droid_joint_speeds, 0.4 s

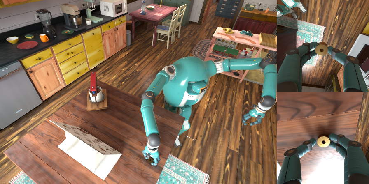R joints 76 66 -68 44 93 -86 -47, 550 -521 935, 1 0 -100, 75 66 0, 33, tips 0 -26 146, 12 24 147, -12 24 147. L joints 122 65 -125 97 -60 61 94, 479 269 989, 0 -1 -100, 55 84 0, 22, tips 0 19 145, 12 -20 146, -12 -21 146. Torso joints 486. Base. Camera 932 -725 1898, -71 20 -67, 24 97 3

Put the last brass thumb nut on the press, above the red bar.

[0.00, 0.00, 0.00, 0.00, 0.00, 0.00, 0.00, 0.91, 0.000, 0.009, -0.002, 0.000, -0.012, 0.000, 0.000, -0.007, 0.000, 0.00, 0.00, 0.00, 0.00, 0.00, 0.00, 0.00, 0.94, 0.000, 0.000, 0.000, 0.000, 0.000, 0.000, 0.000, 0.000, 0.000, 0.000, 0.000, 0.000, 0.000]
